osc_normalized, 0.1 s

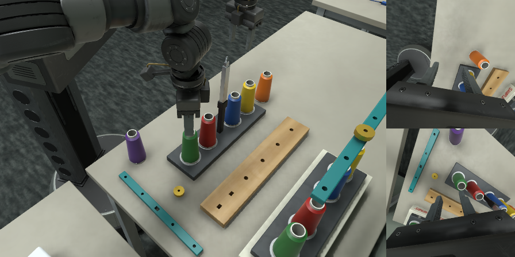R 511 -207 206, 0 0 -100, -31 95 0, 40. L 560 210 182, 0 0 -100, 90 -44 0, 56. Base. Camera 657 -658 715, -19 64 -75, 96 28 0

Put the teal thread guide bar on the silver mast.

[-0.026, -0.084, -0.083, 0.001, -0.002, -0.110, 0.27, 0.000, 0.000, 0.000, 0.000, 0.000, 0.000, -0.03, 0.000, 0.000, 0.000]
